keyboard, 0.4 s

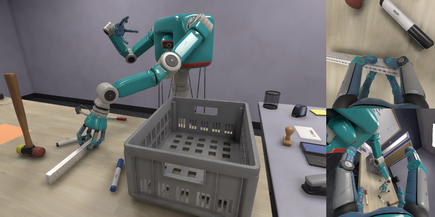R -221 -35 1260, 69 7 -72, -72 -9 -69, 126, tips 0 -73 123, 72 0 123, 0 72 123, -72 0 123. L -295 384 627, -40 89 -21, -51 -2 86, 23, tips 0 18 122, 19 0 122, 0 -18 123, -19 0 123. Camera 1169, -1 36 93, 100 2 0

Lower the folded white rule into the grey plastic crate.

L> d1 r14 s1 x17 thumb 0 -7 -5 index -7 0 -7 middle 0 9 -9 ring 8 0 -9
